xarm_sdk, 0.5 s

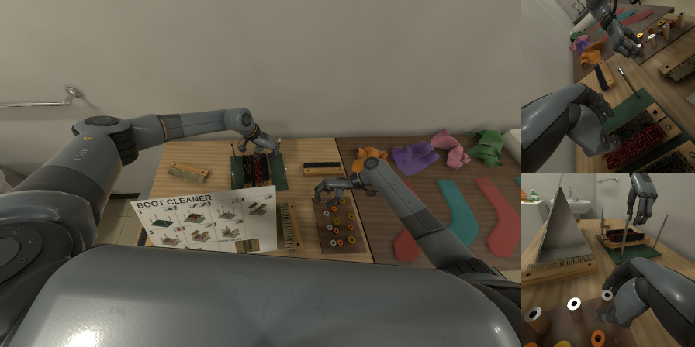R 402 -238 50, -46 26 -85, 49 87 0, 30, tips 17 22 124, 26 69 125, 6 69 125, -13 40 67. L 552 16 126, -2 9 -100, -18 98 9, 34, tips 16 -20 123, 26 -70 125, 6 -71 124, -13 -42 57. Base. Head 4 60. Camera 117 4 741, 50 4 -87, 7 -100 0
right.set_servo_cartesian([401.6, -237.9, 49.9, 179.7, -31.9, 150.7])
right.set_gripper_position(263)
right.move_thumb(17.3, 22.5, 123.7)
right.move_index(25.5, 68.8, 124.7)
right.move_middle(5.6, 68.7, 124.7)
right.move_ring(-13.1, 40.4, 66.7)
left.set_servo_cartesian([551.6, 16.4, 125.8, 174.9, -0.2, -169.5])
left.set_gripper_position(300)
left.move_thumb(16.0, -20.2, 123.3)
left.move_index(25.7, -70.5, 124.6)
left.move_middle(5.6, -70.9, 124.4)
left.move_ring(-13.4, -41.7, 57.3)
base.move(0.0, 0.0, 0.0)
head.move(4.0, 60.0)

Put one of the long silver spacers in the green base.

right.set_servo_cartesian([401.8, -237.6, 50.3, 179.7, -31.8, 150.6])
right.set_gripper_position(113)
right.move_thumb(17.3, 31.3, 123.8)
right.move_index(24.1, 58.8, 124.8)
right.move_middle(5.6, 59.1, 124.7)
right.move_ring(-13.3, 40.5, 66.0)
left.set_servo_cartesian([548.7, 103.6, 211.5, 176.4, -0.3, -169.5])
left.set_gripper_position(391)
left.move_thumb(17.0, -16.3, 123.3)
left.move_index(26.4, -76.5, 124.6)
left.move_middle(5.6, -76.9, 124.3)
left.move_ring(-13.2, -40.2, 65.9)
